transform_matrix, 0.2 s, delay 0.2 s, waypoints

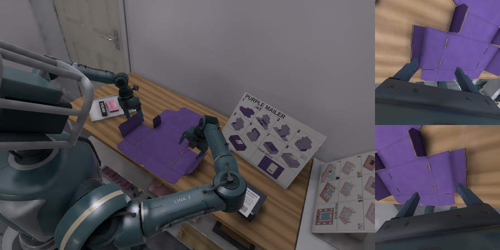R 517 -126 113, -3 30 -95, 11 -95 -30, 94. L 477 211 111, 4 -30 -95, 12 -95 30, 92. Base. Camera 3 -446 821, 61 41 -68, 64 -76 10
right matrix: 0.993 0.111 -0.032 0.517 0.116 -0.947 0.300 -0.126 0.003 -0.302 -0.953 0.113; gripper: 0.094
left matrix: 0.992 0.120 0.037 0.477 0.126 -0.947 -0.296 0.211 -0.001 0.298 -0.954 0.111; gripper: 0.092
base: 0.000 0.000 0.000

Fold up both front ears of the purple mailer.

right matrix: 0.993 0.114 -0.026 0.437 0.117 -0.972 0.206 -0.140 -0.002 -0.207 -0.978 0.073; gripper: 0.042
left matrix: 0.992 0.122 0.028 0.399 0.125 -0.972 -0.198 0.211 0.003 0.200 -0.980 0.071; gripper: 0.042
base: 0.000 0.001 0.001
